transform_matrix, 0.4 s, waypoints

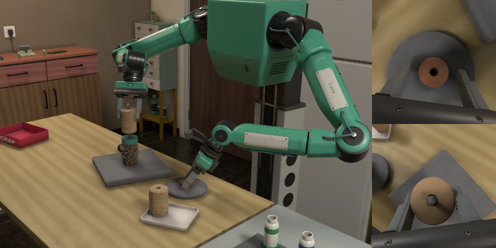R 542 -89 206, 37 40 -84, 74 -68 0, 53. L 461 160 36, 38 -40 -83, -72 -70 1, 67. Base. Camera 1204 1216 659, -54 -78 -32, -82 57 0
right matrix: 0.568 0.736 0.367 0.542 0.618 -0.677 0.400 -0.089 0.543 -0.001 -0.840 0.206; gripper: 0.053
left matrix: 0.584 -0.716 0.381 0.461 -0.594 -0.698 -0.400 0.160 0.553 0.007 -0.833 0.036; gripper: 0.067
base: 0.000 0.000 0.000

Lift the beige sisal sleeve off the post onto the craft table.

right matrix: 0.568 0.736 0.367 0.544 0.618 -0.677 0.400 -0.093 0.543 0.000 -0.839 0.317; gripper: 0.051
left matrix: 0.585 -0.716 0.381 0.461 -0.594 -0.698 -0.400 0.160 0.553 0.008 -0.833 0.036
